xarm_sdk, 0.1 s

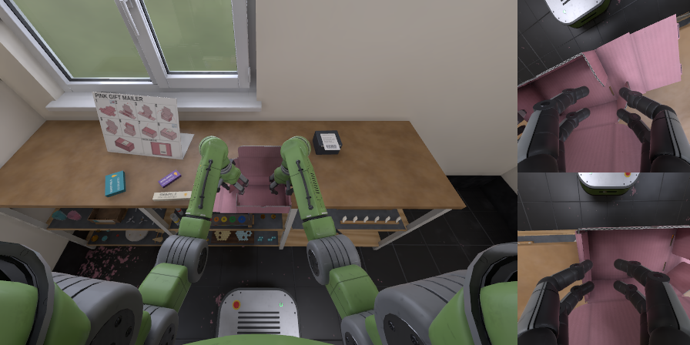R 523 -95 906, 6 7 -100, 0 100 7, 29, tips 19 -23 147, 18 23 146, -18 23 146, -18 -23 146. L 534 95 905, 8 -18 -98, 44 89 -12, 42, tips 18 29 147, 18 -29 147, -18 -29 147, -18 29 147. Base. Head 0 54. Camera 105 0 1605, 58 0 -81, 0 -100 0
right.set_servo_cartesian([522.9, -94.8, 905.7, 175.9, 3.4, 179.8])
right.set_gripper_position(199)
right.move_thumb(18.6, -22.7, 146.5)
right.move_index(18.4, 22.8, 146.3)
right.move_middle(-18.4, 22.5, 146.5)
right.move_ring(-18.4, -22.9, 146.1)
left.set_servo_cartesian([534.0, 95.4, 904.8, -172.8, 8.6, 154.9])
left.set_gripper_position(285)
left.move_thumb(18.5, 29.2, 146.7)
left.move_index(18.4, -29.0, 146.8)
left.move_middle(-18.4, -28.7, 146.6)
left.move_ring(-18.4, 28.8, 146.8)
base.move(0.0, 0.0, 0.0)
head.move(0.0, 54.4)

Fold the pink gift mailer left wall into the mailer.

right.set_servo_cartesian([540.8, -62.8, 892.9, 176.6, 2.5, 179.9])
right.set_gripper_position(203)
right.move_index(18.4, 23.1, 146.3)
right.move_middle(-18.4, 22.8, 145.9)
right.move_ring(-18.4, -23.6, 145.6)
left.set_servo_cartesian([534.7, 95.8, 904.3, -172.7, 8.6, 154.9])
left.set_gripper_position(283)
left.move_thumb(18.5, 29.3, 146.2)
left.move_index(18.4, -28.7, 147.0)
left.move_middle(-18.4, -29.3, 146.8)
left.move_ring(-18.4, 29.4, 146.7)
